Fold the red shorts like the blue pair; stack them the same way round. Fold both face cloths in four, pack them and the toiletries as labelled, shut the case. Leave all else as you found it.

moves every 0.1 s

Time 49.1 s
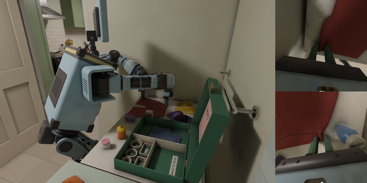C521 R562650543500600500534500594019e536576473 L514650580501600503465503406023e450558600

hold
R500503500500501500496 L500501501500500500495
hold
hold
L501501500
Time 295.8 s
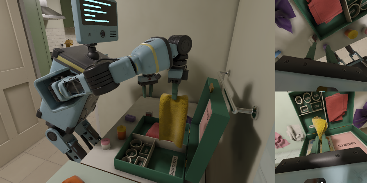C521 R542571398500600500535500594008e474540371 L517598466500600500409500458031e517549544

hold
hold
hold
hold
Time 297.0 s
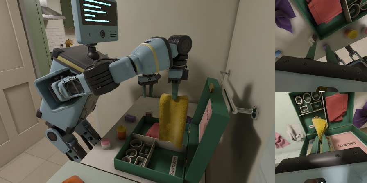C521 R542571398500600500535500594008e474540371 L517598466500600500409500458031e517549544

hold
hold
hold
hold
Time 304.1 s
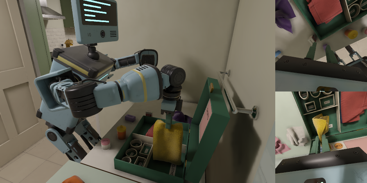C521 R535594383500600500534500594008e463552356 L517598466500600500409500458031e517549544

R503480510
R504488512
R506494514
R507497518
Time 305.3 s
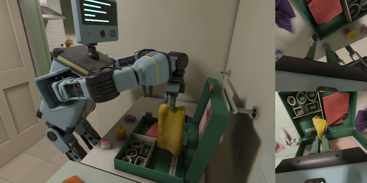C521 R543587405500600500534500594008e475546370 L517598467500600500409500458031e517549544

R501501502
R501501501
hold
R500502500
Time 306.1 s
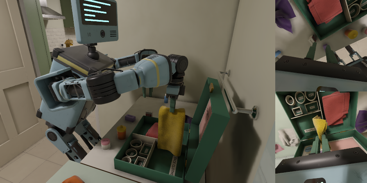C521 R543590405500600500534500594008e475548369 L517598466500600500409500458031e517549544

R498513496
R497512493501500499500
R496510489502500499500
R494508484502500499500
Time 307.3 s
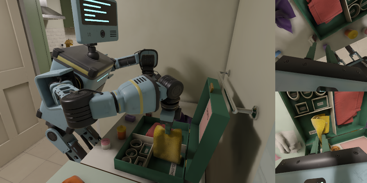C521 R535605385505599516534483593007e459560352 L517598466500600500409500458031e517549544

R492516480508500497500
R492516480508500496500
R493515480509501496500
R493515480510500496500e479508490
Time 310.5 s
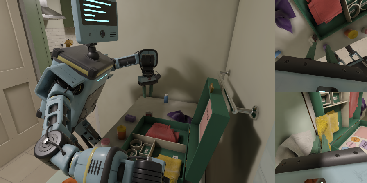C521 R522629348522577560529436571007e438592345 L517598466500600500409500458031e517549544

hold
hold
R503489507496500502500
R505479514491500504500
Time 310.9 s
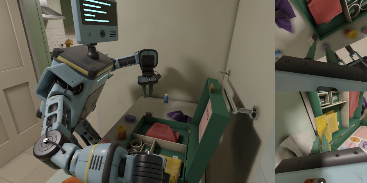C521 R523626350521580557531440574007e438591345 L517598466500600500409500458031e517549544

R506474517489500505500
R506476517489500505500
R507476518489500504500
R506476518489499504500
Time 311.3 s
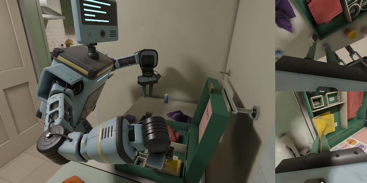C521 R526615358515590542534456583007e442587345 L517598466500600500409500458031e517549544

R507475519489499504500
R507476520489499504500
R507475521489499504500
R508475521490499504500e521480507
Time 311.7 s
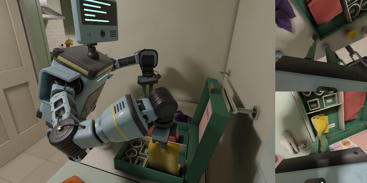C521 R529604367510596526535472589006e451582348 L517598466500600500409500458031e517549544

R508476521490499504500e520474507
R508477521489499504500e521472509
R509480523489498504500e520473511
R508484523490499504500e519474512
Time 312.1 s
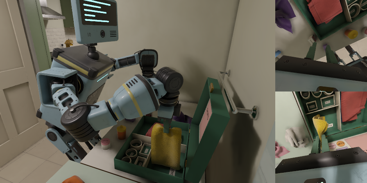C521 R532595377503599510534490593006e460570352 L517598467500600500409500458031e517549544

R509487523493499503500e516475512
R509489524496500501500e513478511
R509490526498500501500e513479512
R509491526498500501500e514476514
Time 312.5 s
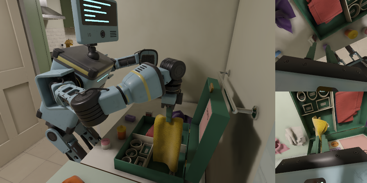C521 R536590387501600503534497594006e466560357 L517598466500600500409500458031e517549544

R510493525497500501500e513479514
R509495523e513483514
R508500522499500501500e513493514
R508499521e512495513 Le500500500
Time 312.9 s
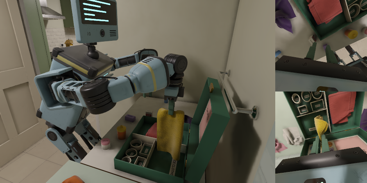C521 R540588398500600500534500594006e472553364 L517598466500600500409500458031e517549544

R508501520
R508500520
R507501519
R507501518
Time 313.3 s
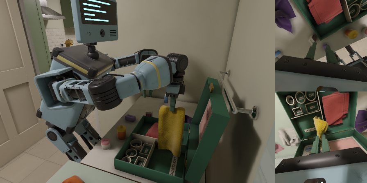C521 R543588406500600500535500594006e476553369 L517598467500600500409500458031e517549544

R507501517
R506502517
R506503516
R505503514
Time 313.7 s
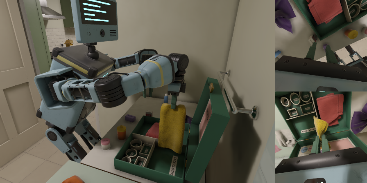C521 R546589414500600500534500594006e480553374 L517598466500600500409500458031e517549544

R503502508
hold
hold
hold
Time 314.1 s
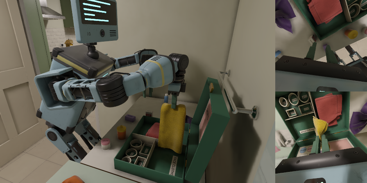C521 R546590415500600500534500594006e481553376 L517598466500600500409500458031e517549544

hold
hold
hold
hold
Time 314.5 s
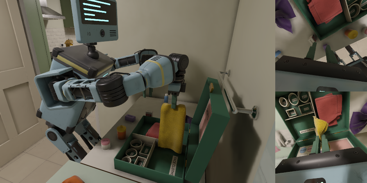C521 R546590415500600500534500594006e481553376 L517598466500600500409500458031e517549544

hold
hold
hold
hold
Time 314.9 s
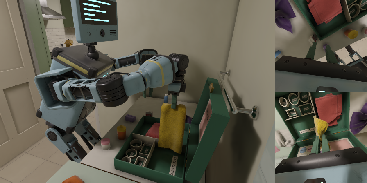C521 R546590415500600500534500594006e481553376 L517598466500600500409500458031e517549544

hold
hold
R500507500
R500513500
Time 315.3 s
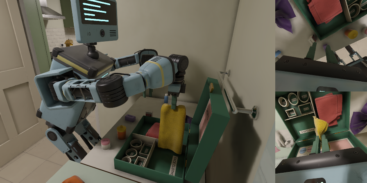C521 R546592415500600500534500594006e481553375 L517598467500600500409500458031e517549544

R500514499
R499511498
R497509494
R496507490
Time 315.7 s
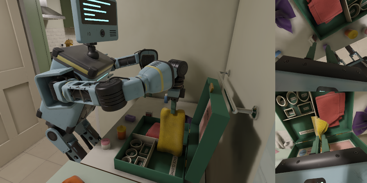C521 R546596413500600500534500594006e480556373 L517598467500600500409500458031e517549544

R495505486
R494504483
R492504480
R492504479
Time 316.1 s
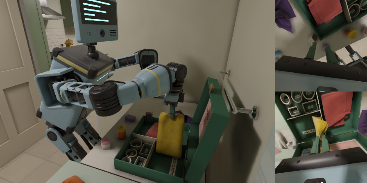C521 R543598405500600500534500594006e476558368 L517598467500600500409500458031e517549544

R492504479
R492505479
R493508481
R493511483
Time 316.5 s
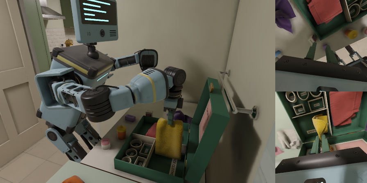C521 R540601396500600500534500594006e471560362 L517598466500600500409500458031e517549544

R494514484
R494516484
R494517485
R494517484
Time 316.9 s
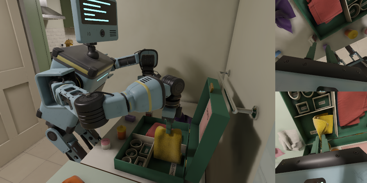C521 R537608389500600500534500594006e467563358 L517598466500600500409500458031e517549544

R494517483502500499500e487504489
R493517483504500498500e484506487
R493516482505500498500
R493516481505500498500
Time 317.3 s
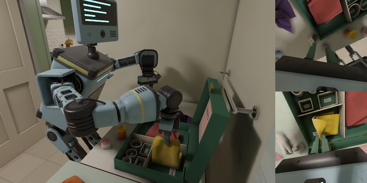C521 R534616381502600506534493594006e460566353 L517598466500600500409500458031e517550544

R493516480505500498500
R492517480505500498500
R492517478505500498500
R492516479505500498500
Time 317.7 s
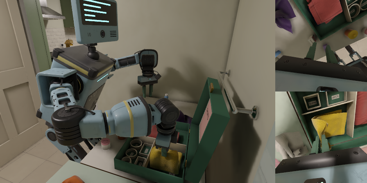C521 R531623372505599514534485593006e453570348 L517598466500600500409500458031e517549544

R495510487
hold
hold
hold
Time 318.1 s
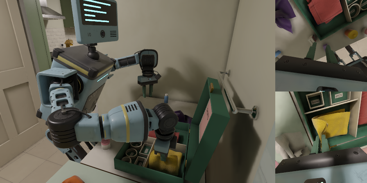C521 R530625370506599516534483593006e450572347 L517598467500600500409500458031e517549544

R500500500501500500500
hold
R499501497502500499500
R497502491504500498500
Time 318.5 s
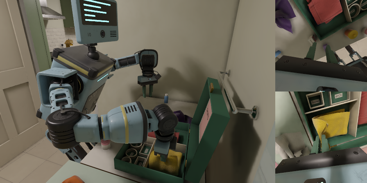C521 R530625369507598518534481592006e450572346 L517598467500600500409500458031e517549544

R495503487506500497500
R494503486507500497500
R494503485508500497500
R495503485507500497500
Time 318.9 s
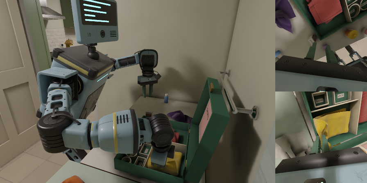C521 R527627363511595529533469589006e444573344 L517598466500600500409500458031e517549544

R497502489505500498500
R498501495
hold
hold
hold
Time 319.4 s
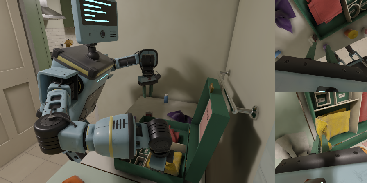C521 R527627361512594532532466588006e442574343 L517598467500600500409500458031e517549544

R497502490505500498500
R493503481510500496500
R493503480512501496500
R495501486511501496500
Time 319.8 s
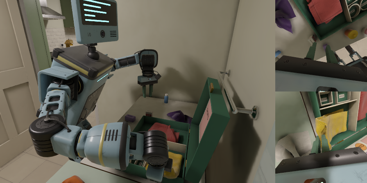C521 R524628355516589543531454583006e439576342 L517598466500600500409500458031e517549544

R497500493510500496500
R499498497509499496500e498508500
R500497499504500498500e499511501
R501496503495500502500
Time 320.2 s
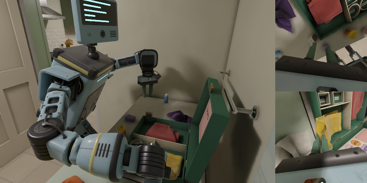C521 R524628353520582553528443577006e437579342 L517598466500600500409500458031e517549544

R503492509489500504500
R506488515487500505500
R506488518487500505500
R507491518488500505500
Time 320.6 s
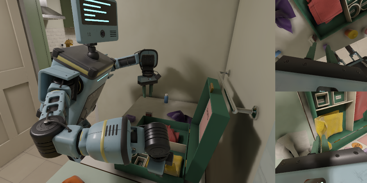C521 R526623358514592537531460586006e440577343 L517598467500600500409500458031e517549544

R507495517487500505500
R506499517486500506500
R506502517486500506500
R506504517486500505500
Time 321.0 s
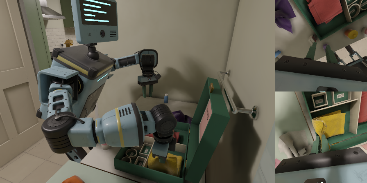C521 R528622366506598517534482592006e448575346 L517598466500600500409500458031e517549544

R506505516486500505500
R506505515486500506500
R506505515487500505500
R505506515489500504500
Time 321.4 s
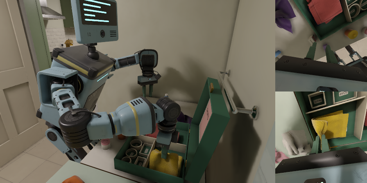C521 R531624373499600496535504594006e458574351 L517598466500600500409500458031e517549544

R504509513490500504490
R505510513490500504500
R505511513490500504500
R505512513490500504500
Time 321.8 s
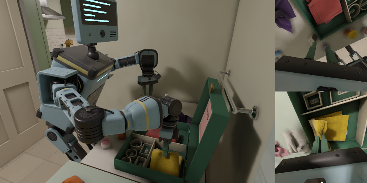C521 R533629379493598481534520592005e466575357 L517598466500600500409500458031e517549544

R505513513490500504500
R505513514489500504500
R505514514489500504500
R505516514489500504500
